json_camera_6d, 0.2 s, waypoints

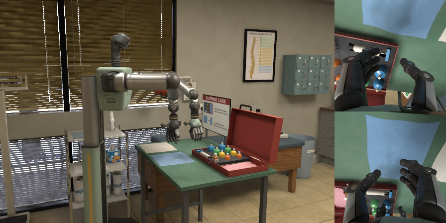R 45 201 1909, 1 99 13, -50 -11 86, 44, tips 0 -31 145, 23 30 147, 0 30 147, -23 30 147. L 200 192 1992, 3 99 13, -48 -10 87, 46, tips 0 32 145, 23 -31 146, 0 -32 147, -23 -32 147. Base. Camera 631, 0 -99 -15
{"right": {"position": [0.045, 0.201, 1.909], "rotation": [-0.866, 0.077, -0.494, -0.500, -0.110, 0.859], "gripper": 0.044, "thumb": [0.000, -0.031, 0.145], "index": [0.023, 0.030, 0.147], "middle": [0.000, 0.030, 0.147], "ring": [-0.023, 0.030, 0.147]}, "left": {"position": [0.200, 0.192, 1.992], "rotation": [-0.876, 0.090, -0.474, -0.482, -0.104, 0.870], "gripper": 0.046, "thumb": [0.000, 0.032, 0.145], "index": [0.023, -0.031, 0.146], "middle": [0.000, -0.032, 0.147], "ring": [-0.023, -0.032, 0.147]}, "base": [0.000, 0.000, 0.000]}

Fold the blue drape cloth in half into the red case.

{"right": {"position": [0.010, 0.206, 1.909], "rotation": [-0.895, 0.067, -0.441, -0.446, -0.127, 0.886], "gripper": 0.065, "thumb": [0.000, -0.043, 0.145], "index": [0.023, 0.042, 0.147], "middle": [0.000, 0.042, 0.147], "ring": [-0.023, 0.042, 0.147]}, "left": {"position": [0.168, 0.200, 1.982], "rotation": [-0.904, 0.072, -0.422, -0.428, -0.126, 0.895], "gripper": 0.069, "thumb": [0.000, 0.045, 0.145], "index": [0.023, -0.043, 0.146], "middle": [0.000, -0.044, 0.147], "ring": [-0.023, -0.044, 0.147]}, "base": [0.000, 0.000, 0.000]}
